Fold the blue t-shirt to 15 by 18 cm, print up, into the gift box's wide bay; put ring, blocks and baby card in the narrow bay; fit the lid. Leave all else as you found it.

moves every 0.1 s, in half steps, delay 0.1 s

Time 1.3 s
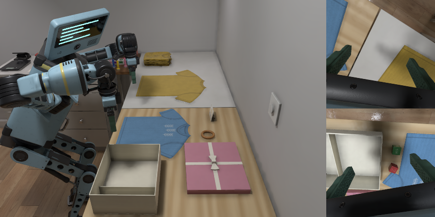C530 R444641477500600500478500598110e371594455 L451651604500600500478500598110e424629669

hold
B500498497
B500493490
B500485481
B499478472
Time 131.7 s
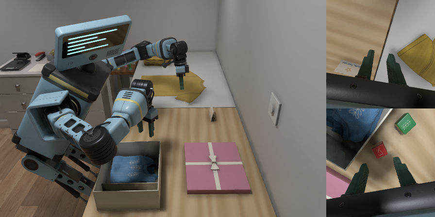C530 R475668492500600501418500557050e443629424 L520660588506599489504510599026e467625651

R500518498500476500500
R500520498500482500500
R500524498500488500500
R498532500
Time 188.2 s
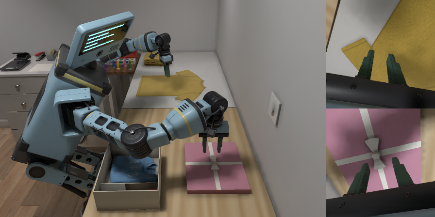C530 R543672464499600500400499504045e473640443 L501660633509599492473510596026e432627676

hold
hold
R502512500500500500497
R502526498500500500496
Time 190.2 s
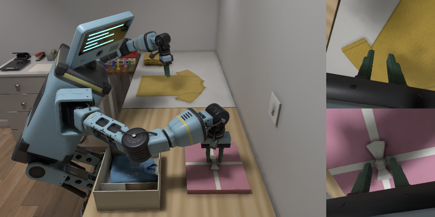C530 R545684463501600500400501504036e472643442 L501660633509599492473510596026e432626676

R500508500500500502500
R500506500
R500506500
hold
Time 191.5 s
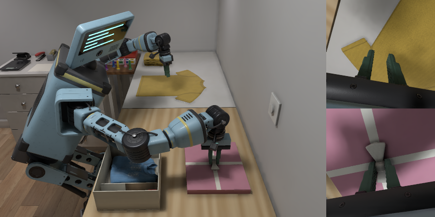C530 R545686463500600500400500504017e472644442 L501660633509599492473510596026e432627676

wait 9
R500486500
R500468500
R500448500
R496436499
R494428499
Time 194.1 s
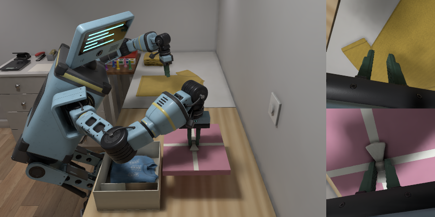C530 R519657458500600500400500503017e454634426 L501660633509599492473510596026e432627676

R425498487
R427498487
R435498486
R457500490
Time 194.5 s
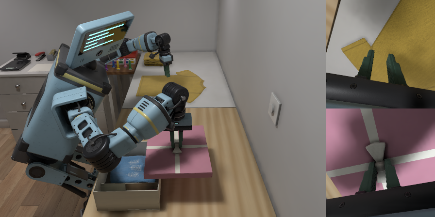C530 R503656454501600499400501503017e442635419 L501660633509599492473510596026e432627676

R478500496
R490498498
R490498498
R488500498502500500500
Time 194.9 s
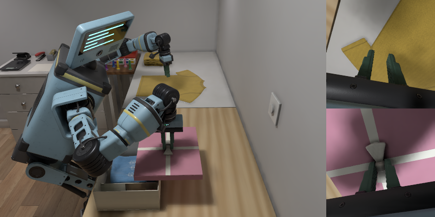C530 R498656453500600500400500503017e439636418 L501660633509599492473510596026e432627676

R488502498
R490502498
R490500498
R488498498
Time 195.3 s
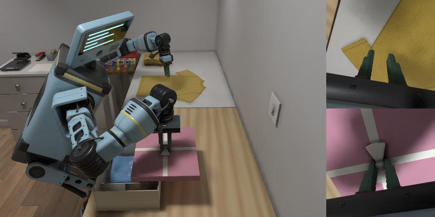C530 R495657453500600500400500503017e436636417 L501660633509599492473510596026e432626676

R488498498
R488498498
R490498498
R482498497
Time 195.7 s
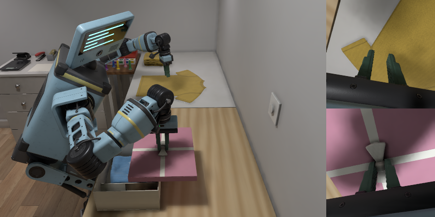C530 R493657452500600500400500503017e434636416 L501660633509599492473510596026e432626676

R459500493
R437500489
R429500485e409458486 Le502500500
R431502486e396438490
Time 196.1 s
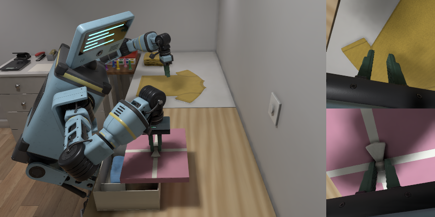C530 R483657451501600501400501503017e423635413 L501660633509599492473510596026e432627676

R425502487e387424498
R423498488e387426506
R437500491e408446512
R453510492e428466514
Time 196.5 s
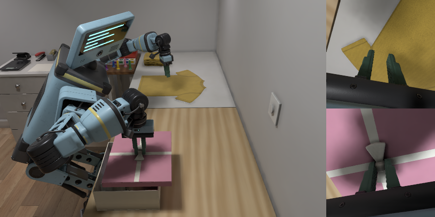C530 R469657448501600500400501503017e401622414 L501660633509599492473510596026e432626676

R468520494e451482512
R480520496
R490512498
hold
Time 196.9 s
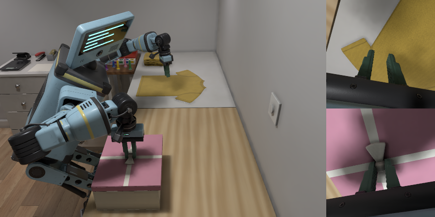C530 R463661447500600500400500503017e394619416 L501660633509599492473510596026e432627676

hold
hold
hold
R498500500500498500500
R496502501
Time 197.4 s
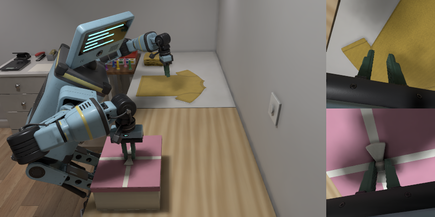C530 R463661447500600500400500502017e393619416 L501660633509599492473510596026e432627676

R496504501
hold
R498502500
R498500500
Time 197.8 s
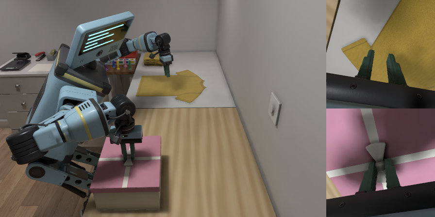C530 R462662447500600500400500502017e393619416 L501660633509599492473510596026e432627676

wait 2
R500500500
hold
R500502500
R498504500
R498504500
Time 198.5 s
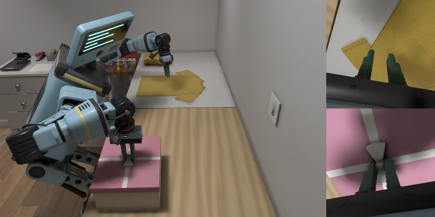C530 R462662447500600500400500502017e392619416 L501660633509599492473510596026e432627676

R498504500
R500504500
R500504500
R500504500
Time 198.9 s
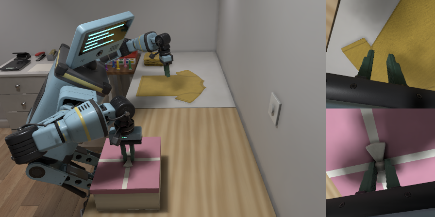C530 R462663447500600500400500502017e392619416 L501660633509599492473510596026e432627676

R500504500
R500504500
R500504500
R500504500
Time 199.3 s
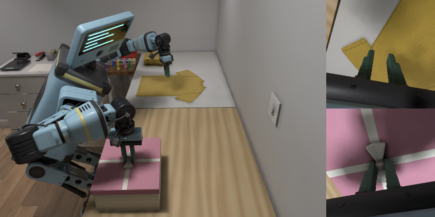C530 R462665447500600500400500502017e392619416 L501660633509599492473510596026e432627676

R500504500
R500504500
R500504500
hold
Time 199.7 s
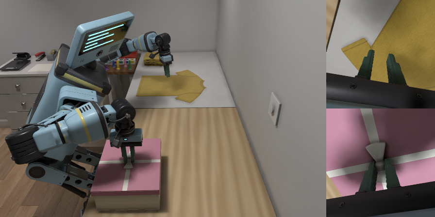C530 R462666447500600500400500502017e392619416 L501660633509599492473510596026e432627676

R500502502
R500504502
R500504500
R500504500
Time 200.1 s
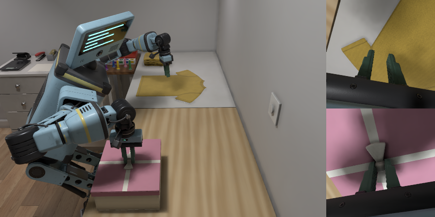C530 R462666447500600500400500502017e392619416 L501660633509599492473510596026e432627676

R500504500
R500504500
R500506500
hold
R500498500500500500500
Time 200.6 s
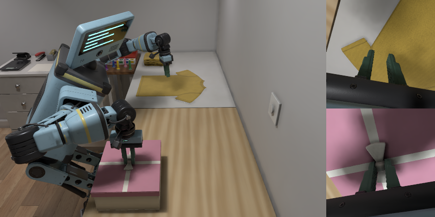C530 R462667447500600500400500502017e392619416 L501660633509599492473510596026e432627676

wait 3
R500500500
hold
R500502500
R500504500
R500508500
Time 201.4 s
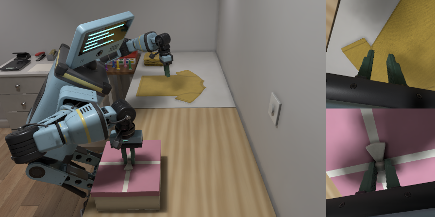C530 R462667447500600500400500502017e392619416 L501660633509599492473510596026e432627676

hold
R500508500
R500510500
hold
hold
hold
hold
R500512500
hold
R500510500
hold
hold
hold
hold
hold
R500512500
R500516500
R500518500
R500520500
R500522500
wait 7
R500524500
hold
R500522500
hold
hold
hold
R500510498
R500516500
hold
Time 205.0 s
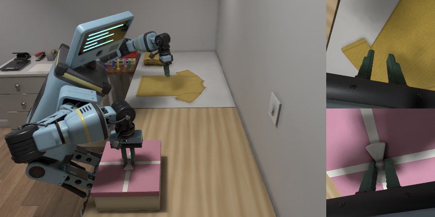C530 R462667447500600500400500502017e392619416 L501660633509599492473510596026e432627676

R500514500
R500510500
R500508500
R500506500
hold
hold
hold
hold
hold
hold
hold
hold
R500504500
hold
R500502500
hold
R500500500
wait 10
R500498500
hold
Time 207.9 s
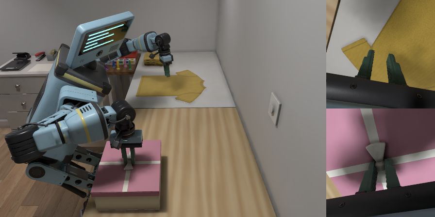C530 R462667447500600500400500502017e392619416 L501660633509599492473510596026e432627676

R500498500
R500496500
hold
hold
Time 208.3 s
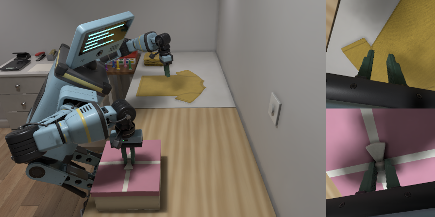C530 R462666447500600500400500502017e392619416 L501660633509599492473510596026e432627676

R500498500
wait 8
R500500500
hold
R500502500
hold
R500502500
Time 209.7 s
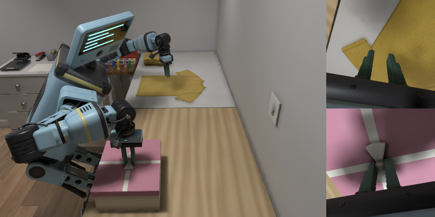C530 R462667447500600500400500502017e392619416 L501660633509599492473510596026e432627676

hold
hold
hold
R498502500
R498508500
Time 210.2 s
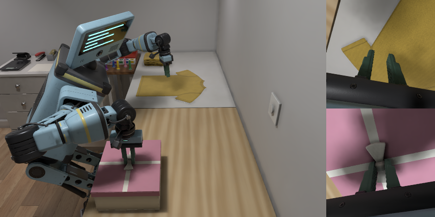C530 R462667447500600500400500502017e392619416 L501660633509599492473510596026e432627676

R500510500
R500512500
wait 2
R500510500
hold
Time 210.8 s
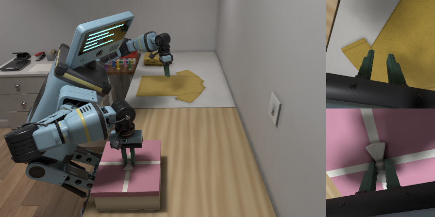C530 R462667447500600500400500502017e392619416 L501660633509599492473510596026e432627676

hold
hold
R500512500
hold
hold
R500504500
R500506500
R500506500
R500504500
hold
hold
R500500500500500500500
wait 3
R500502500500500500528
hold
hold
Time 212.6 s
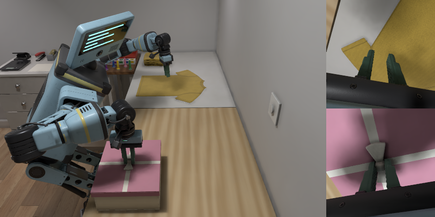C530 R462667447500600500400500502029e391619416 L501660633509599492473510596026e432627676

hold
hold
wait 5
R500482500500500500525
R500466498
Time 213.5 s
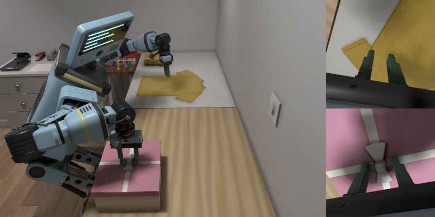C530 R462667447500600500400500502045e392618416 L501660633509599492473510596026e432627676

R499460496502502502500
R498460489
R494468475
R492478456
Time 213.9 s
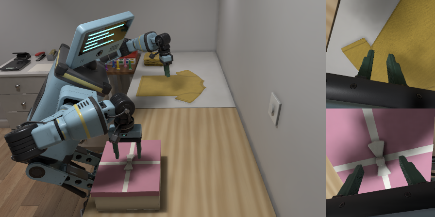C530 R461658445500600500400500503070e391617417 L501660633509599492473510596026e432627676

R487484439e463484514
R482486428e458478519
R479490425
R479494425
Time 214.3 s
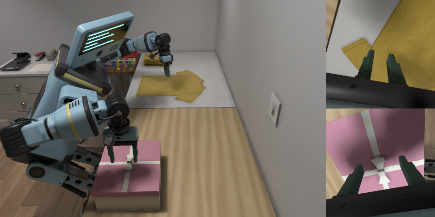C530 R458655431500600501400500503070e383615420 L501660633509599492473510596026e432627676

R480498429
R479500435500500500500
R478500439502500500500
R476502439504500499500
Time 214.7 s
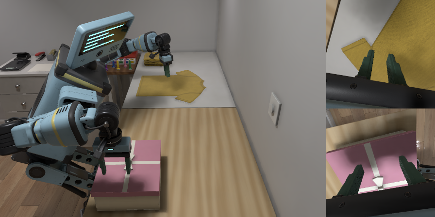C530 R454654417500600502400500503070e379616421 L501660633509599492473510596026e432627676

R476504441508500499500
R476506443510500500500
R476508443510500500500
R473508444510500500500
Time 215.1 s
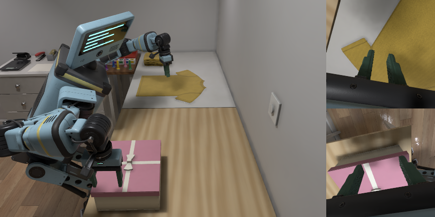C530 R449655404500600508400500503070e377618421 L501660633509599492473510596026e432627676

R479508458508500499500
R487506471506500501500
R492504486
R497502495
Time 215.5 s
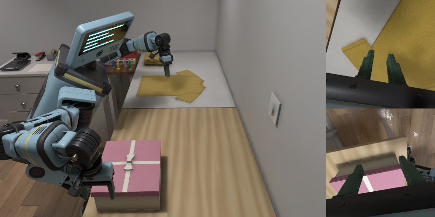C530 R445657395500599515400500503070e377619420 L501660633509599492473510596026e432627676

hold
hold
R500498498500500500540 L490496500500500500540
R499496494 L480494500500500500540
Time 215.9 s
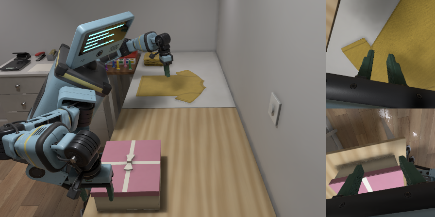C530 R445657395500599514400500503079e377619420 L500660633509599492473510596026e432627676

R500494490 L471488503500500500540
R500494488 L463486502500500500540
R500496486 L459486501500500500540
R499496486e504490501 L459486501500500500540
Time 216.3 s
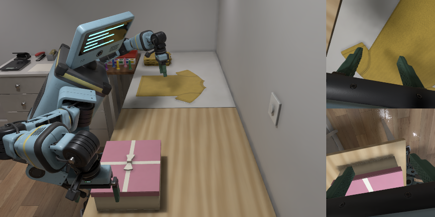C530 R444656392500599514400500503110e379619420 L493657633510599492473510596084e427626680

R499494486e506482503 L461486503500500500527
R499494486e506482503 L461486501
R500496488e506490501 L469490503500500502500
R499498492 L480492500
